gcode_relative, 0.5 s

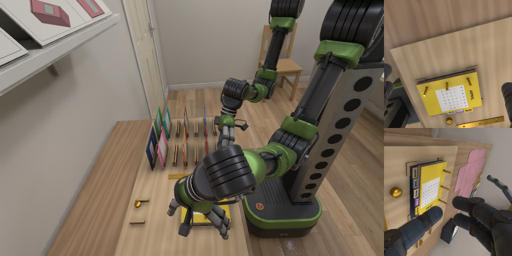R 428 309 950, 20 86 -47, -26 51 82, 11, tips 0 -15 146, 12 14 147, -12 13 146. L 526 558 963, 0 -2 -100, 94 -35 0, 126, tips 0 75 145, 12 -74 147, -12 -74 147. Base. Camera 505 800 1452, 4 -79 -62, -100 0 -7

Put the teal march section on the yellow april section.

T1 G91 G1 X71.1 Y-112.8 Z8.5 A-12.1 B-10.6 C21.2 S11.3
